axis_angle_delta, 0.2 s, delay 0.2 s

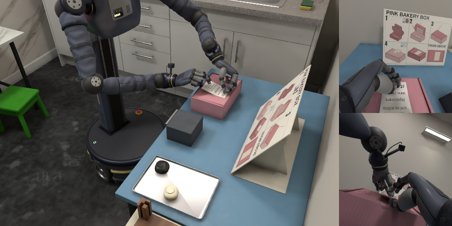R 570 70 102, 77 49 -40, 47 -2 88, 20, tips 15 28 124, 23 62 125, 7 63 125, -10 42 64, -22 39 59. L 664 89 94, 31 -60 -74, -89 -45 0, 0, tips 15 -41 124, 23 -50 125, 6 -48 123, -10 -41 60, -22 -40 55. Base. Camera 1228 -882 890, -53 56 -64, 75 67 -3

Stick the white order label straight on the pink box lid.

right position: -2.2 -1.5 0.9; rotation: -0.41 0.77 0.49 0.1; gripper: 2.2; thumb: 0.2 -0.2 0.0; index: 0.1 -0.1 0.0; middle: 0.0 0.0 0.0; ring: 0.0 -0.1 0.1; little: 0.1 0.1 0.0
left position: -0.1 0.0 -0.6; rotation: 0.40 0.91 0.14 0.5; thumb: 0.0 -0.4 -0.1; index: -0.1 0.2 -0.1; middle: 0.0 0.0 0.0; ring: 0.0 0.0 0.0; little: 0.1 0.0 0.0
base: 0.0 0.0 0.0
